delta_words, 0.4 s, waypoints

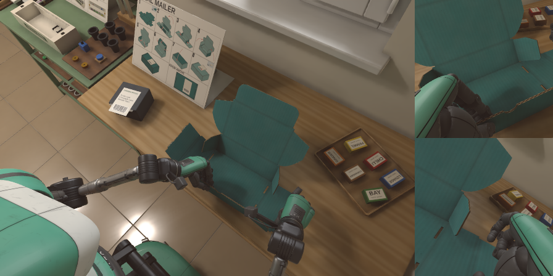R 152 831 240, -4 97 23, 61 -16 78, 29, tips 16 16 107, 16 77 108, 6 44 74, -10 40 66, -22 39 59. L -70 814 314, 34 90 -28, -64 1 -77, 0, tips 15 -35 124, 21 -47 125, 4 -47 124, -13 -46 121, -28 -49 109. Base. Camera 870, -8 86 51, 100 9 0

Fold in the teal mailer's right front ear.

R left 32 down 9 near 69 tipnear 9 ccw 1 close 1t500500500i500500500r500500500l500500500 L down 3 tipaway 0t501473488i498517491m500507497r501503498l500500500 B500500500
